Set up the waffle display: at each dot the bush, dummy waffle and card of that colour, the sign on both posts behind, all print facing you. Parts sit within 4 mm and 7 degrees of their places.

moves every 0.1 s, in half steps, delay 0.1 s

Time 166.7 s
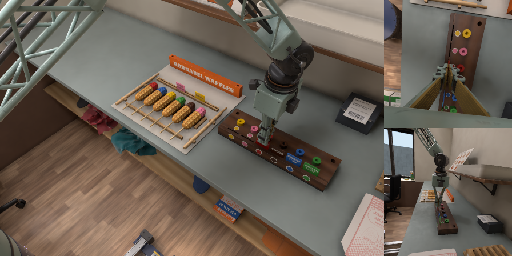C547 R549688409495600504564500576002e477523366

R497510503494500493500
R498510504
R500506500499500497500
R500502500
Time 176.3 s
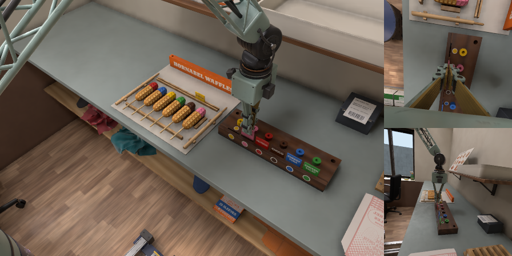C547 R537686419498600502565500576002e469518374

R503504499505500504500
R502504501
R501504503
hold
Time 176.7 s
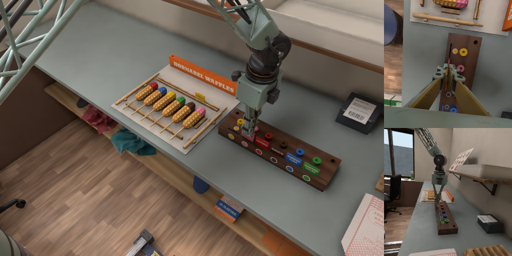C547 R537687419495600504565500576002e471519372

R503506503
R504506502
hold
R500510500499500497500
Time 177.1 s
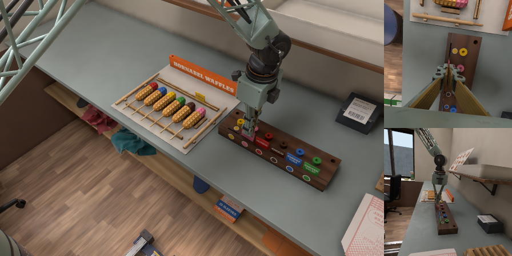C547 R538688419495600504565500576002e471519373

R497506501496500494500
R497508503493500492500
R497508503493498492500
R499508502
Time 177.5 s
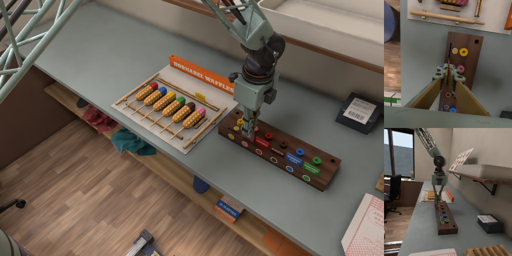C547 R537689419499600501564500576002e469519375

R497506501
hold
hold
hold
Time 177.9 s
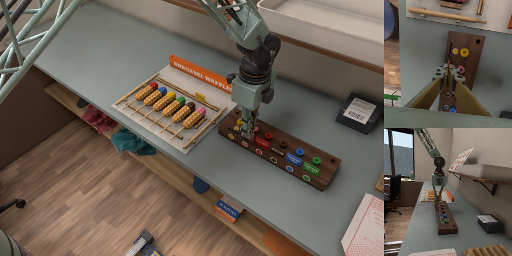C547 R537690419500600500564500577002e469519376

hold
R500500500500500500510
R500500500500500500509
hold
hold
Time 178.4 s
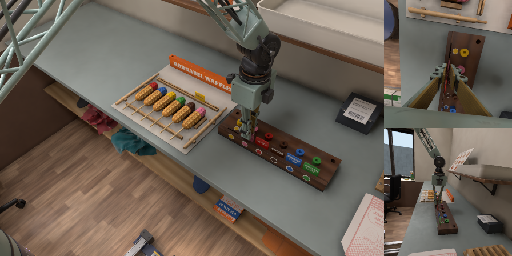C547 R537690419500600500564500577015e469519376

hold
hold
hold
hold
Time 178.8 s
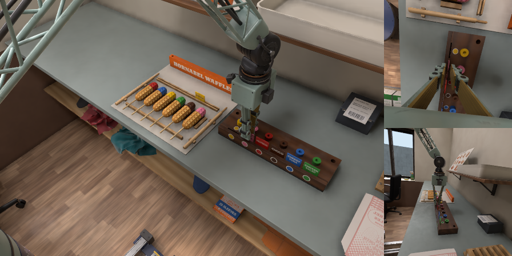C547 R537690419500600500564500577015e469519376

R500480500
R499460502
R494446508
R486450520
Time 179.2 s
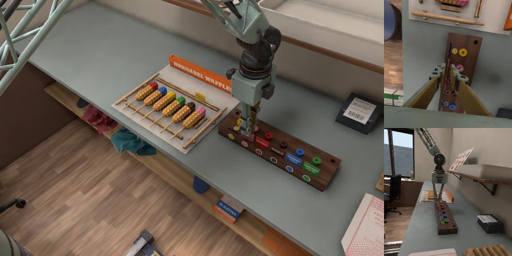C547 R536683420500600500564500577015e466515375

R469464545
R451480568
R443498582
R442502584
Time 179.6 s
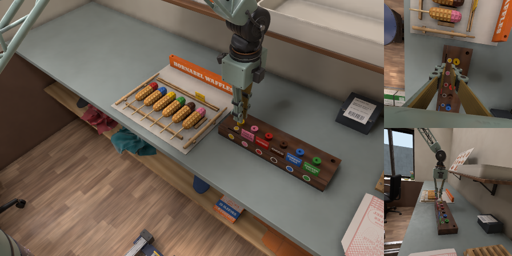C547 R527678433500600500564500577015e459512382

R442502584
R442504584
R442504584502502501500
R442504584
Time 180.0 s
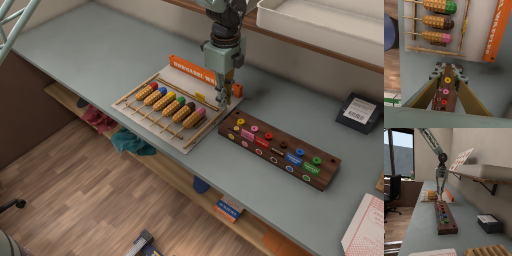C547 R515679451501600499565500576015e451514393

R440504583
R442504584
R443506582
R445510576
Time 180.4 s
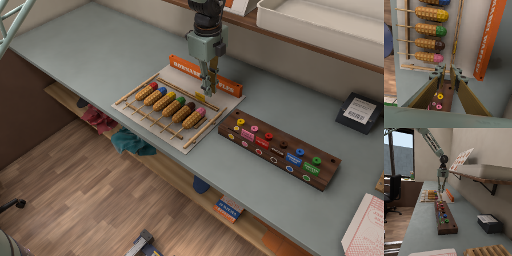C547 R503680469501600499565501576015e444517404

R457522562
R469532543
R486534522
R495528506
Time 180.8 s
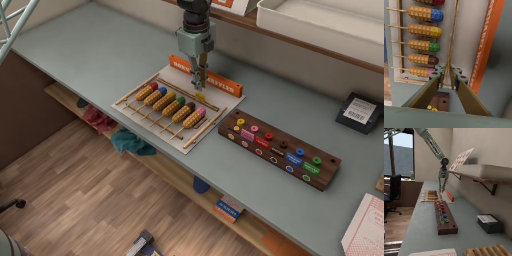C547 R496686480500600499565501576015e441523411

R500516500
hold
hold
hold
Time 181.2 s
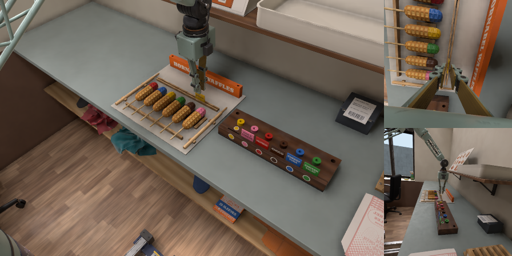C547 R496688480500600500565500576015e441524411

R502514501
R502528501
R502536501
R501532498
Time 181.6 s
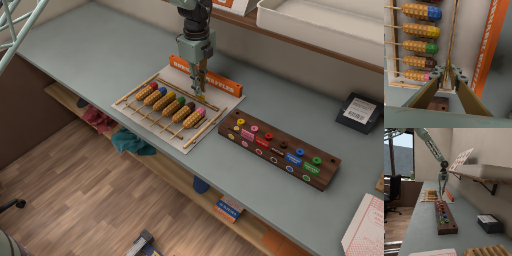C547 R496692480500600500565500576015e443527413

R501524498
R498516499
R497508501
R500504500
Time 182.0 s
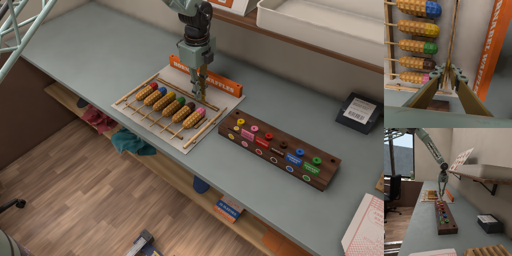C547 R496696480500600500565500576015e443529414

hold
R500500500500500500485
hold
hold
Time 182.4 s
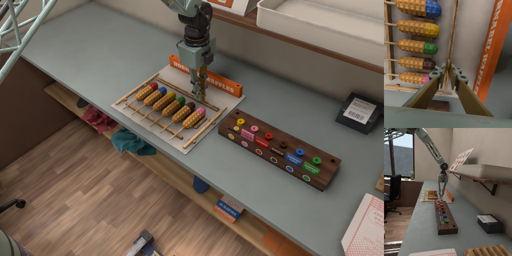C547 R496696480500600500565500576015e443529414

hold
hold
hold
hold
hold
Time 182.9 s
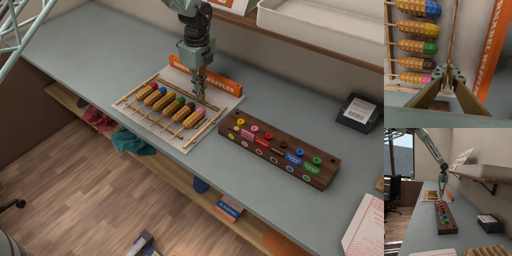C547 R496696480500600500565500576002e443529414

hold
hold
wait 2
R500484500
R501466498
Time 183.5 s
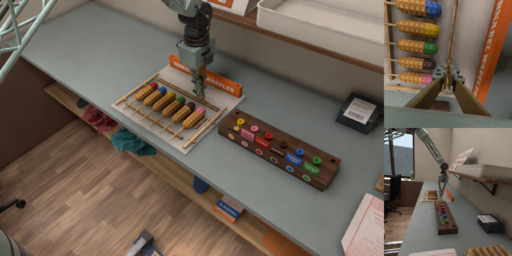C547 R496696480500600500565500576002e443529413

R507446490
R514442478
R529450452
R544464428
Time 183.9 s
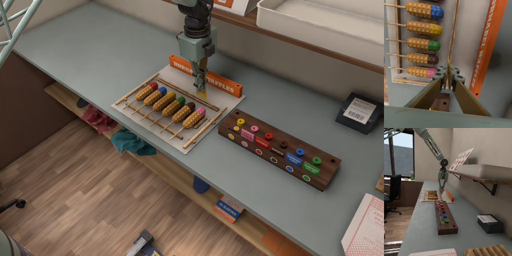C547 R499684474501600500565499576002e442520407

R553478412
R554480410
R554482410
R554482410
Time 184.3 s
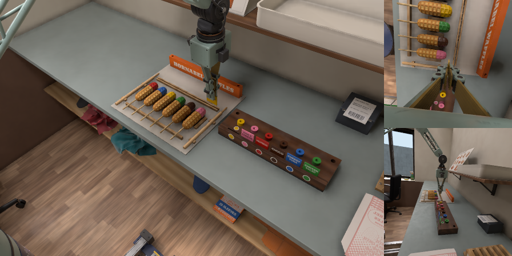C547 R510679455500600501565499576002e449513394

R556482411
R553484412
R552490416
R545500426
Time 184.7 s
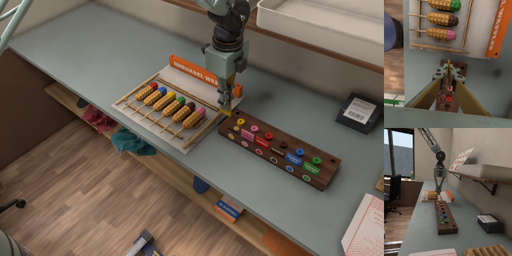C547 R521676436500600501565499576002e456509382

R531524451
R516544474
R506548492
R501534498
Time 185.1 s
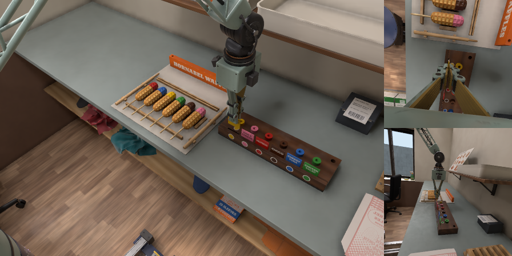C547 R526683429499600500565501576002e461513380

R497516501
hold
R500498500
hold
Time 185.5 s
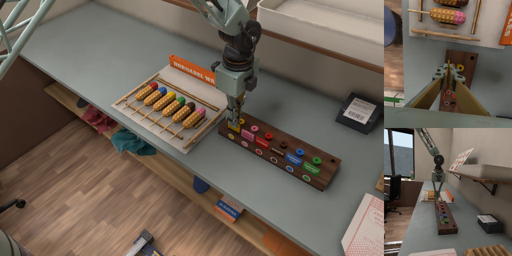C547 R526685429500600500565500576002e461514381

hold
hold
R501506498504498506500
R502510496508498510500
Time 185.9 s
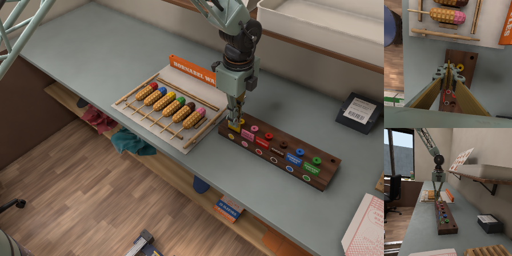C547 R526686429499600500564500576002e462515381

R502510496509500509500
R501506498
R500504500502500501500
R501504503
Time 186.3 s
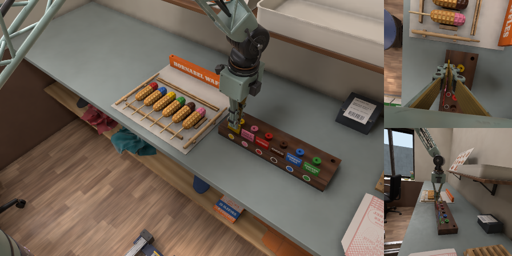C547 R526687428495600505564500576002e465516378

hold
R503504503
R504506502
R503506499
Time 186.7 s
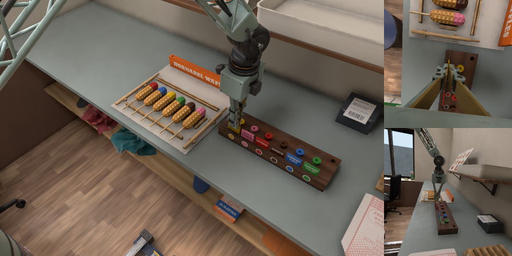C547 R527688428495600504564500577002e465517379

R500504500497500497500
R497506501496500494500
R495508502494500493500
R497510503494500493500
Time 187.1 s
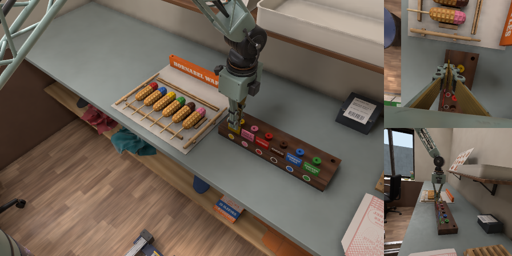C547 R526689428498600502564500577002e464517381

R497508501
R500506500
R500504500
R499502502500500500500
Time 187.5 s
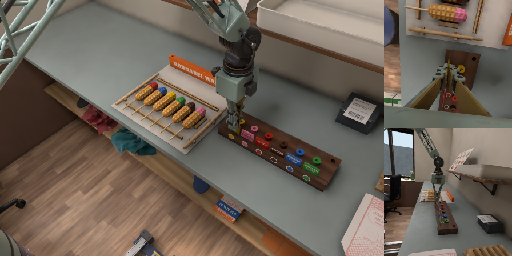C547 R526690429500600500564500576002e463517382

hold
hold
R500500500500500500510
R500500500500500500509
hold
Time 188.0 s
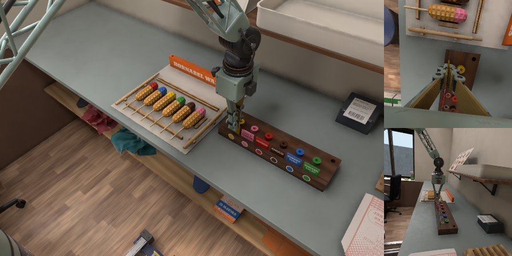C547 R526690429500600500564500577002e463517382

hold
hold
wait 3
R500478500
R500456500500502500513
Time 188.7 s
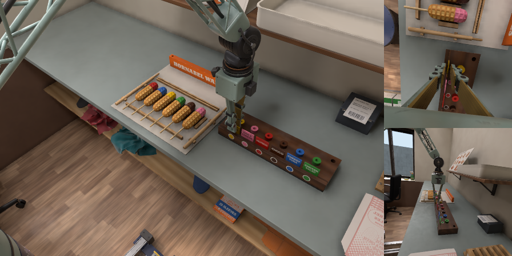C547 R526690429500600500564500577015e463517382

R497444501498514499500
R494452504496528500500
R485470509493534501500
R481486513494536499500
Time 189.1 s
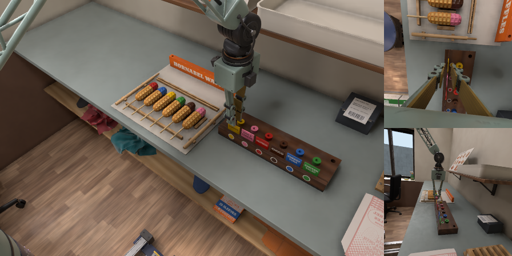C547 R525680429500600499572500569027e459511380

R478500514494536499500
R478506514494536499500
R478510514493536501500
R475510515493538501500
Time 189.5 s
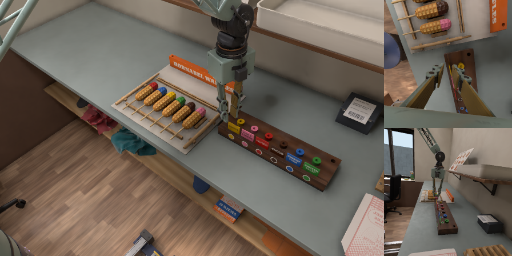C547 R520679432500600494590503544028e456512385

R478508514494538499500
R478508514496536500500
R478508514496536500500
R476508513496536500500
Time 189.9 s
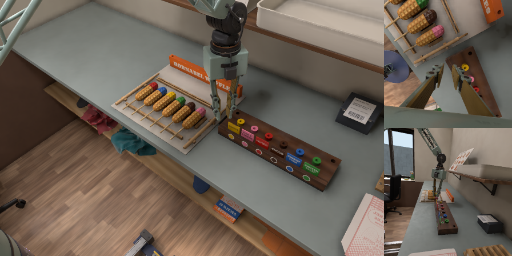C547 R515681436498599490598504517028e454514389

R476510513494536499500
R478508514494536499500
R477508516496536500500
R476508513496536500500
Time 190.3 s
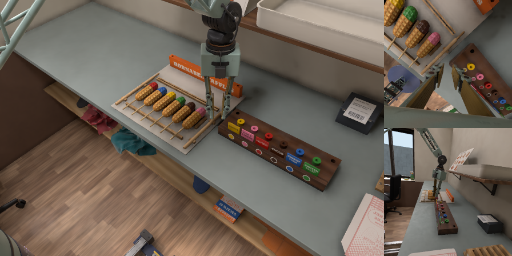C547 R510683439495599487599503489028e453516393

R478510514496536500500
R478510514496536500500
R479512512496538500500
R480516511496538500500
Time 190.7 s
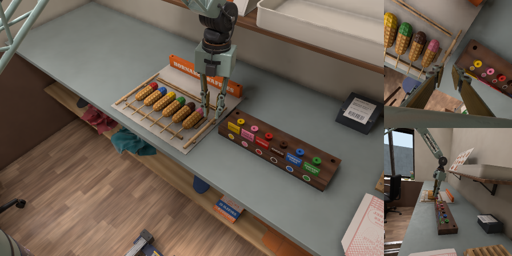C547 R506685442492599485593502462028e452519397

R484524510495536502500
R490528508495534502500
R496532505496526500500
R497530501498516499500
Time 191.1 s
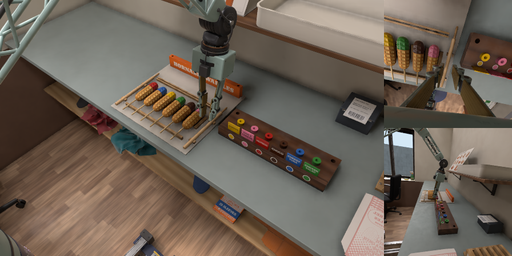C547 R503689444488598484581500441028e454523399

R498518499
hold
hold
R500514500
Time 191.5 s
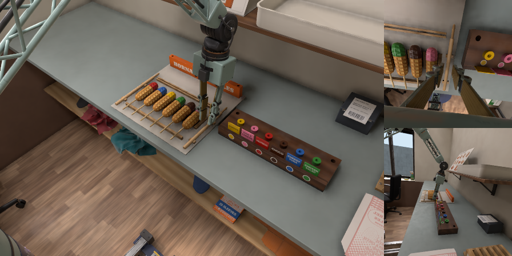C547 R502693444487598484576500435028e455526400

R500528500
R500536500
R500530500
R500522500
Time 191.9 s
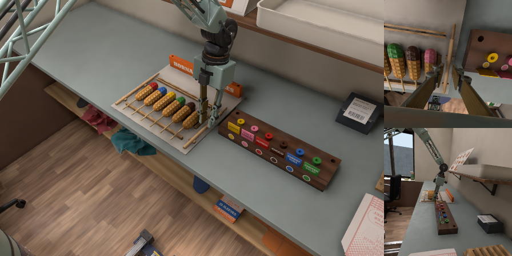C547 R502698444486598484576500436028e457529401

R500516500
R500508500
R500506500
hold
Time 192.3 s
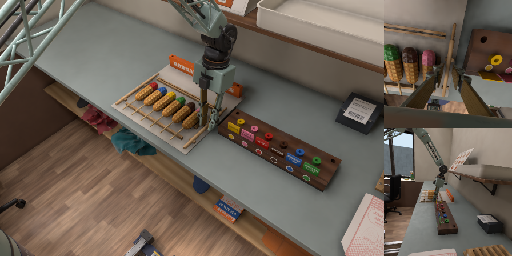C547 R503702444487598484576500436028e458531402

R500500500500500500472
hold
hold
hold
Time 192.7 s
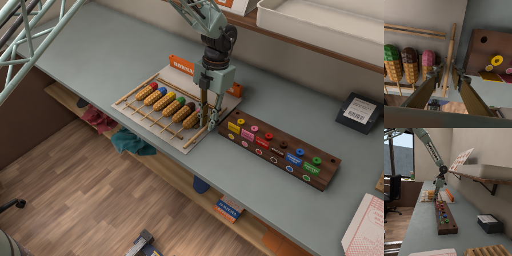C547 R503702444487598484577500436015e458531402

hold
hold
hold
hold
R500482500
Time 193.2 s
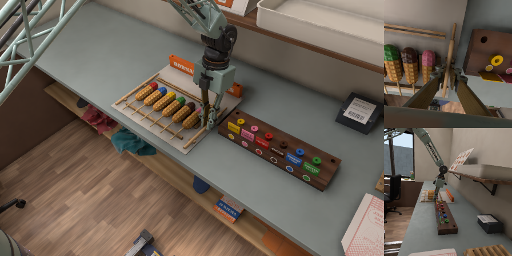C547 R503702444487598484576500436012e458531402

R502464501503500499500
R509442495505500494500
R521434488508498486500
R535422481512496479500
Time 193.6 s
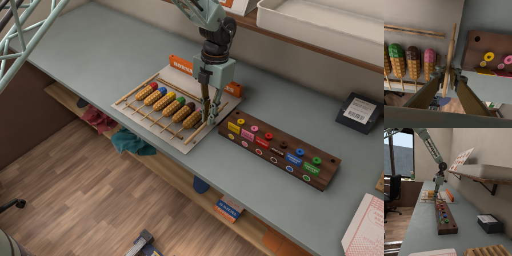C547 R505692443492599488577498436012e454521397

R547420475515496472500
R550424472518496471500
R553430471519494469500
R557434471520494470500
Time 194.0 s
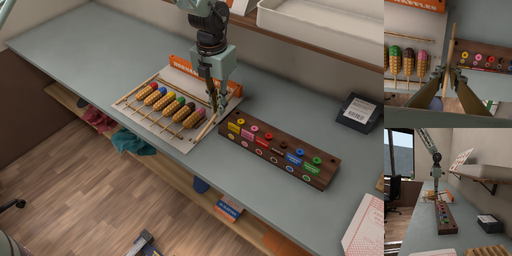C547 R515675437513599501578490438012e446502384

R558436469520494472500
R565442464521496472500
R570448462525496474500
R577454456527496475500
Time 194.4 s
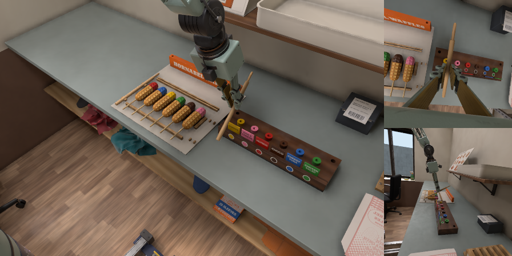C547 R527664430531594515578485439012e444493374

R585460453527498475500
R589470450528498478500
R591474449529498480500
R597476445533498480500
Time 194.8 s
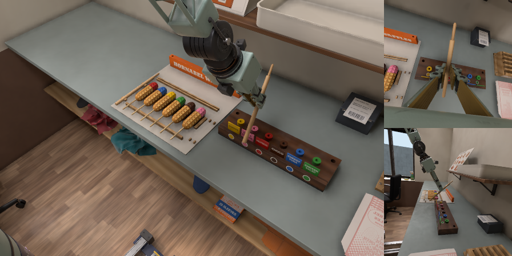C547 R546656419547581535576484437012e450489357

R595484446535496481500
R592488447533496480500
R592490447533496480500
R590494451535496481500
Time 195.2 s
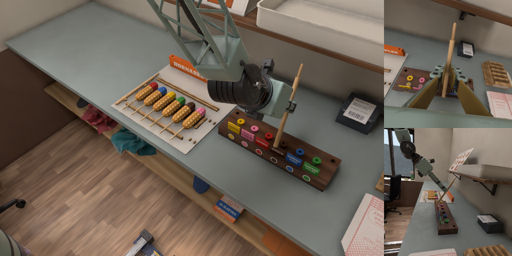C547 R566652408555564554576489436012e465496342

R590500451536494483500
R586506451536492483500
R584510450536492483500
R583516452534492483500
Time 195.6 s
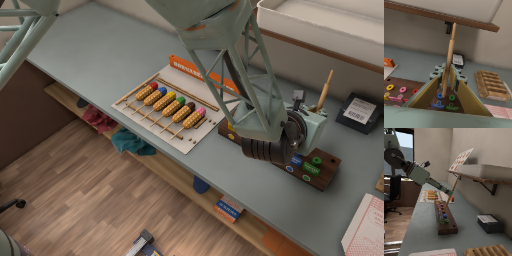C547 R583652397557543571579497439012e483511327

R582524454532492482500
R570534462526494486500
R555542470518498489500
R532540482510500492500
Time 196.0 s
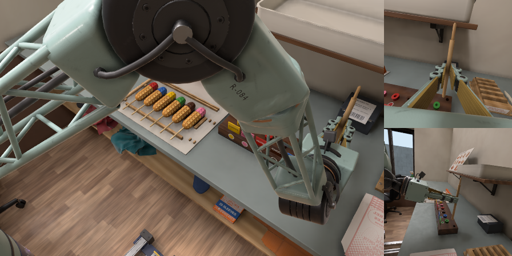C547 R598658389555524580583500444012e498533316

R517536492506502496500
R506522496
R503510499
hold
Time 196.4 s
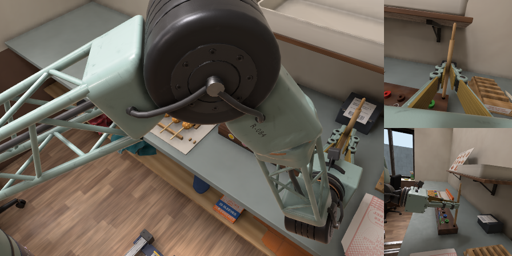C547 R600663388556520581582500443012e502540315

hold
hold
R500506500
R499510502498500499500
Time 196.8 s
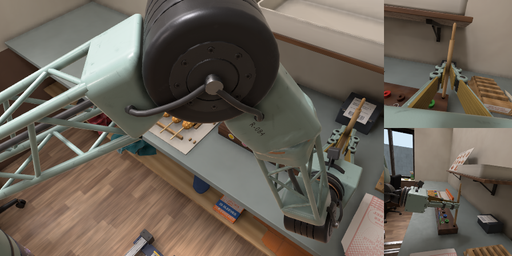C547 R600664388556521580582500443012e502540315

R499510502
R500508500
R501508498
R500506500
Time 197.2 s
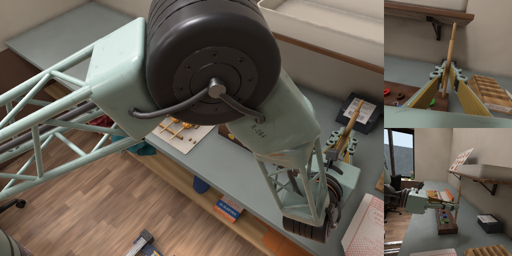C547 R600666388556521580582500443012e502541316

R500504500
hold
hold
hold
R500508500
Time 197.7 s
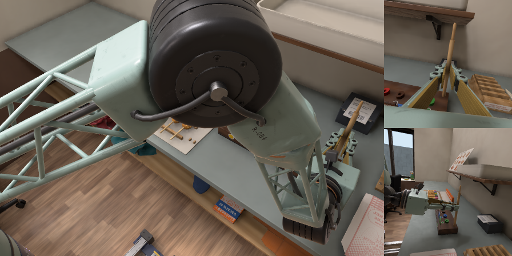C547 R600666388556521580582500443012e503541316

R502518501
R502524501
R500524500
R500518500
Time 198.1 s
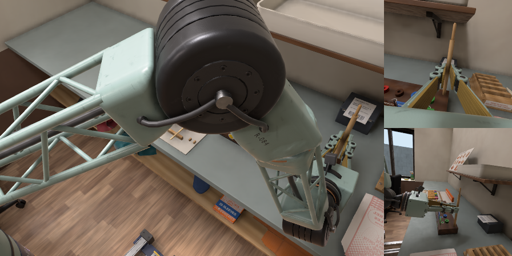C547 R600671388556521580582500443012e504545316

R500514500
R500508500
R500506500
hold
